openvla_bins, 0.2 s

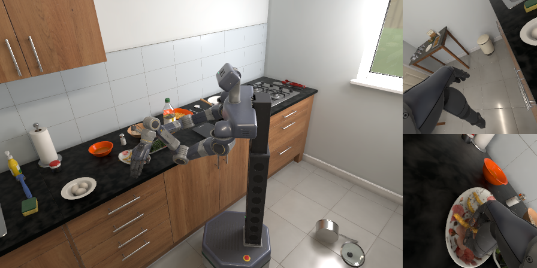R -401 178 1694, 4 87 50, -95 -11 28, 0, tips 17 35 106, 19 54 108, 7 44 64, -10 42 57, -21 41 52. L -310 174 1320, 3 85 52, 48 -47 74, 96, tips 15 12 123, 21 -106 124, 4 -106 125, -13 -107 122, -28 -104 102. Base. Camera 982, -4 -87 -50

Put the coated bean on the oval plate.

128 128 128 128 128 128 8 128 122 130 127 135 129 127 126 133 128 127 130 129 127 131 128 128 128 128 128 128 255 128 128 128 128 128 128 128 128 128 128 128 128 128 128 128 128 128 128
